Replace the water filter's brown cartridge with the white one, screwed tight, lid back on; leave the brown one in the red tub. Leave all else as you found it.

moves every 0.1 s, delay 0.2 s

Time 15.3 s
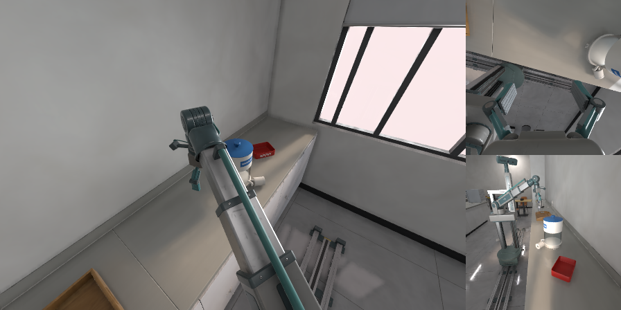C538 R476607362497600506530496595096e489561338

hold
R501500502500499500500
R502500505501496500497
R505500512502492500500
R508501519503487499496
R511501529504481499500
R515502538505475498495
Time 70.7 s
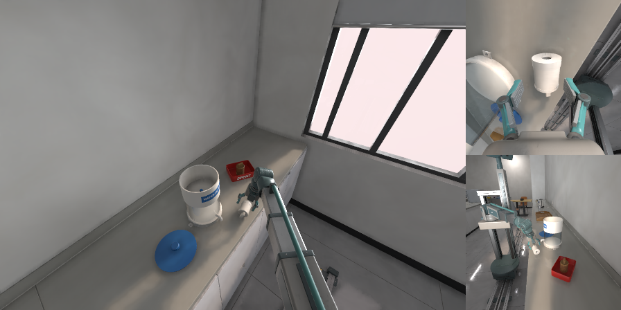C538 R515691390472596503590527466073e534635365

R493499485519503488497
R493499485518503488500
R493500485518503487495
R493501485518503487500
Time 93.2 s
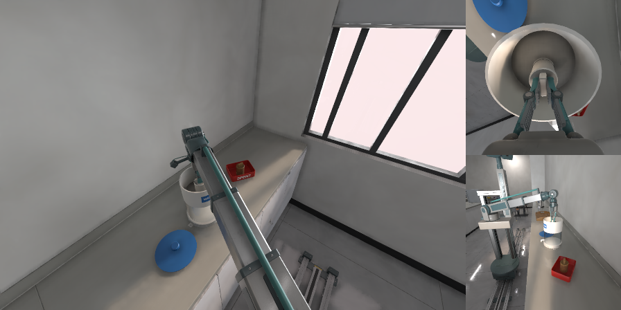C538 R460644392499600500467500594011e471592370

R499501499501569500500
R499501500501561500500
R499501500500550500500
R500501500500536500500
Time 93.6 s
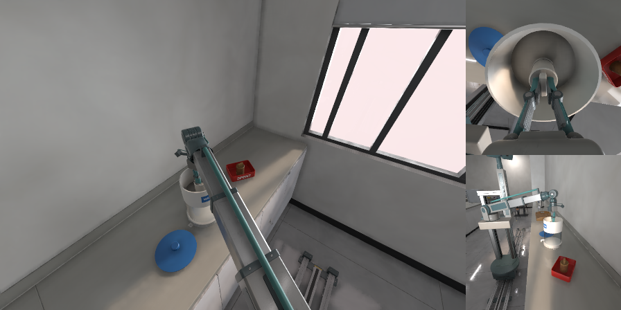C538 R460644392500600500547500589011e471592370

R500501500500524500540
R500501500500513500500
hold
hold
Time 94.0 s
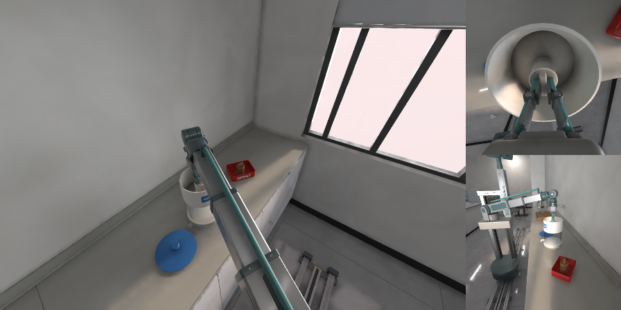C538 R460644392500600500579500562013e471592370

hold
hold
R500499500501498500500
R500499500500489500500
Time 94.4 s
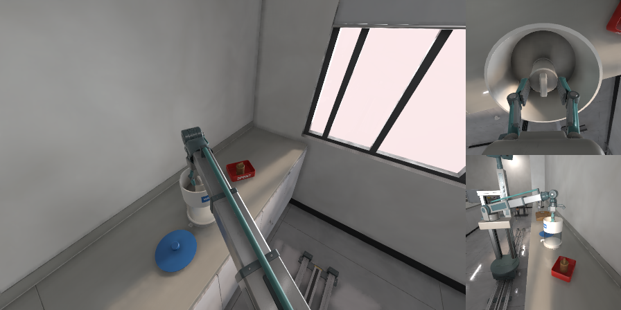C538 R460644392500600500580500560051e471592370

R500499500500476500500
R500500500500458500500
R500500500500443500500
R500500500500435500500
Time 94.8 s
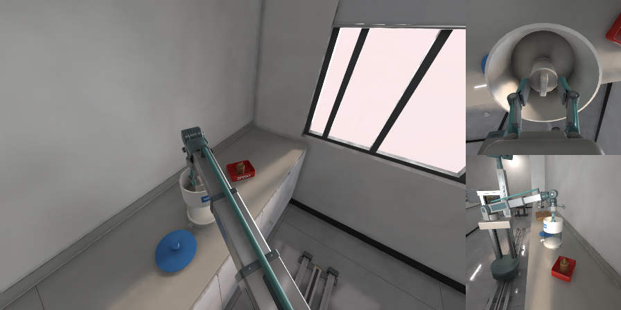C538 R460644392500600500569500573051e471592370

R500500500500431500500
R500500500500430500500
R500500500500430499500
R500500500500430499500
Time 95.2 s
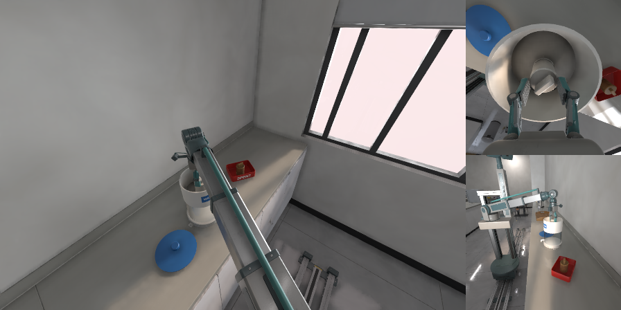C538 R460644392499600500499500600051e471592370

R500500500500430499500
R500500500499430500500
R500500500499430500500
R500500500499430500500
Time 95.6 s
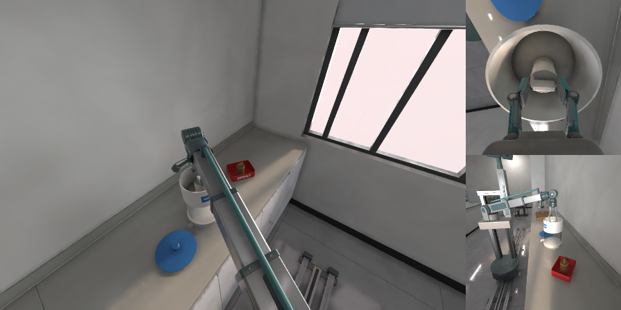C538 R460644392500600500426500567051e471592370

R500500500500430500500
R500500500500430500500
R500500500500430500500
R500500500500430499500
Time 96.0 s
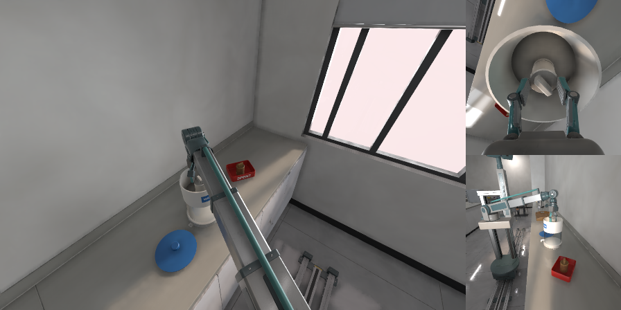C538 R460644392500600499401499490051e471592370

R500500500500430499500
R500500500500430500500
R500500500500430500500
R500500500500430500500
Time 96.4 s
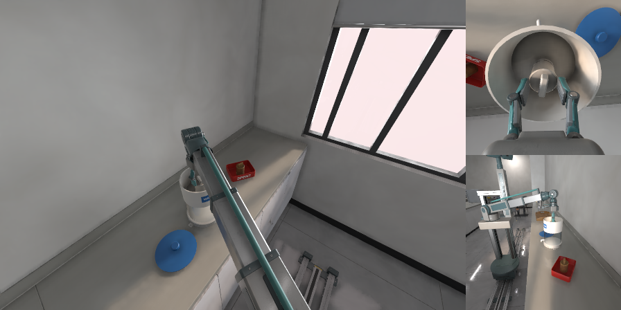C538 R460644392500600500441500420051e471592370

R500500500500430500500
R500500500500430499500
R500500500500430499500
R500500500500430500500
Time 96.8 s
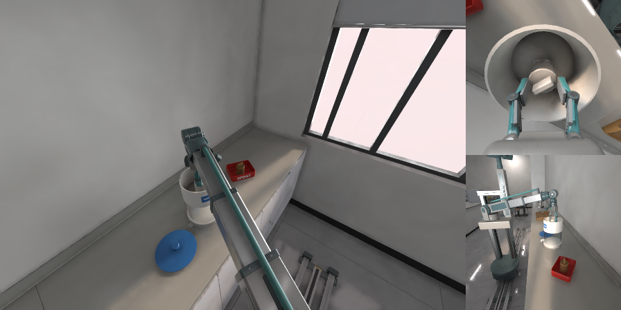C538 R460644392500600500520500402051e471592370

R500500500500430500500
R500500500500431500500
R500500500500432500500
R500500500500440500500
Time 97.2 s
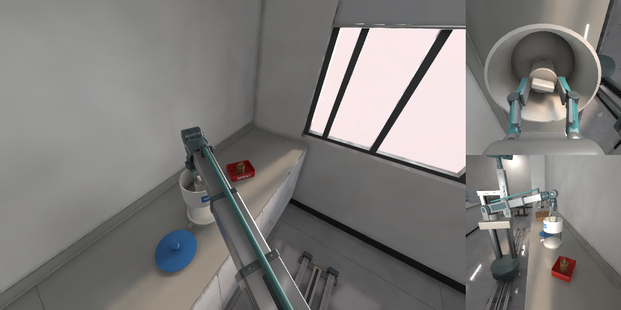C538 R460644392500600500586500448051e471592370

R500500500500450500500
R500500500500464499500
R500500500500476499500
R500500500500487500500
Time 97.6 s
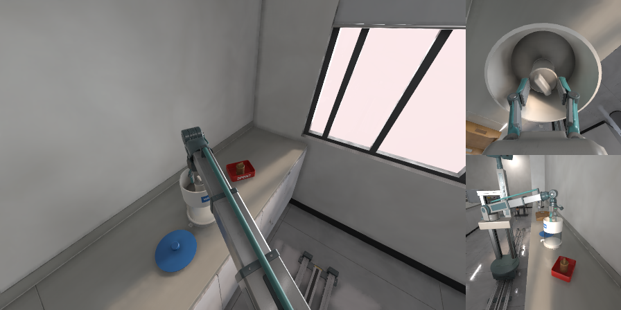C538 R460644392500600500599500514051e471592369

hold
hold
R500500500500500500460
R500500500500500500460
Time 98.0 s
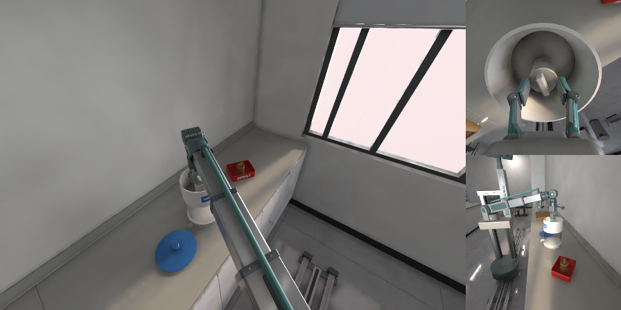C538 R460644392500600500595500530051e471592369

R500500500500500500460
R500500500500500500460
R500500500500500500460
hold
hold
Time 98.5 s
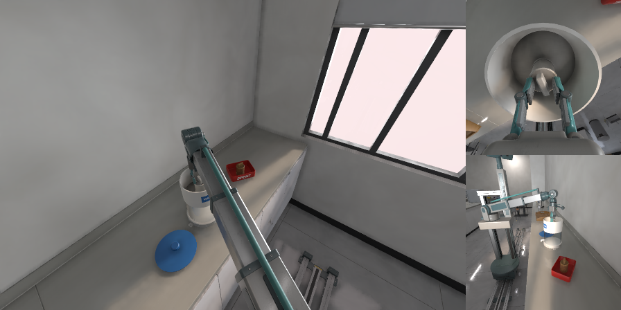C538 R460644392500600500595500530027e471592369

hold
hold
hold
R500501500500512500500
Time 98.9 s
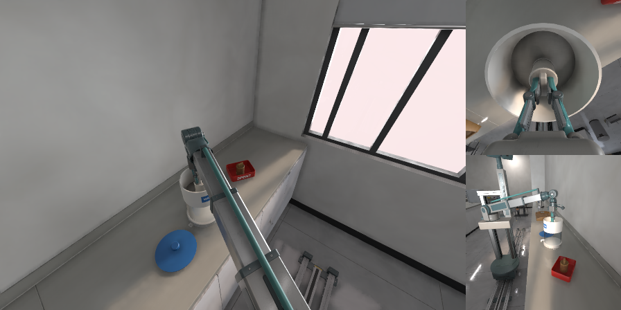C538 R460644392500600501595500530011e471592369

R500501500500525500500
R500501500500543500500
R500501500500557500500
R500501500500565500500
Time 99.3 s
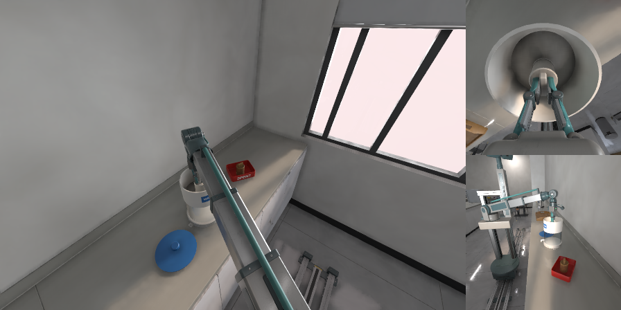C538 R460644392500600500598500519011e471592370

R500501500500569500500
R501501500500570500500
R501501500500570500500
R501501500500570500500
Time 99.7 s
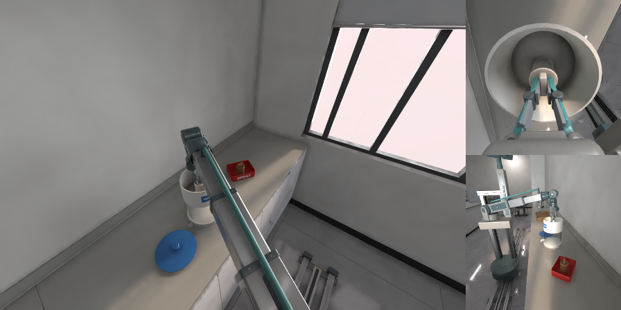C538 R460644392500600500586500450011e471592370

R501501500500570500500
R501501500501570500500
R501501499501570500500
R501501499501570500500
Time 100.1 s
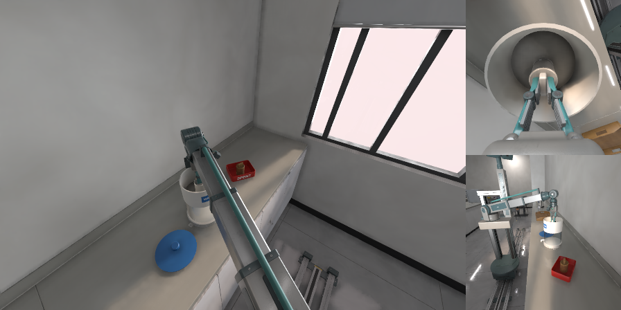C538 R460644392501600499521499402011e470592370

R501501499500570500500
R501501499500570501500
R501501499501570501500
R501501499501570501500
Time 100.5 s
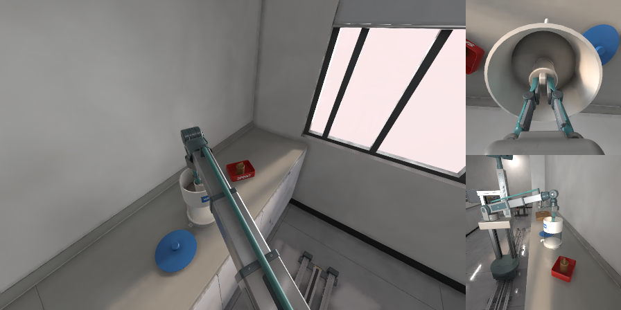C538 R460644392500600499442500419011e470592370

R501501499501570500500
R501501499501570500500
R500501498501570500500
R500501498501570500500
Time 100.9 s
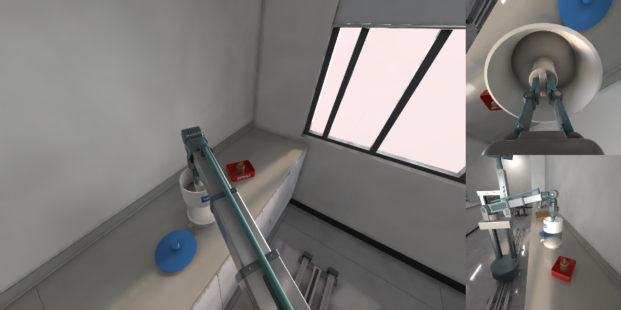C538 R460644392500600499401500488011e471592371

R500501499501570500500
R500501499501570500500
R500501499501570500500
R500501499501570500500
